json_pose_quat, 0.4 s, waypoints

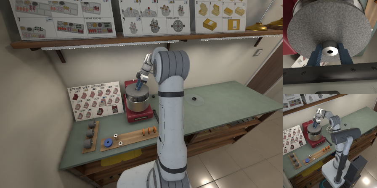R 617 -15 296, 1 40 -92, -100 3 0, 38. Base. Camera 7 127 731, 75 -21 -63, -27 -96 0
{"arm": {"position": [0.617, -0.015, 0.296], "rotation": [0.147, -0.681, 0.703, 0.143], "gripper": 0.038}, "base": [0.000, 0.000, 0.000]}

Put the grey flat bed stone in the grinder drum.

{"arm": {"position": [0.616, -0.016, 0.211], "rotation": [0.149, -0.680, 0.703, 0.145], "gripper": 0.026}}
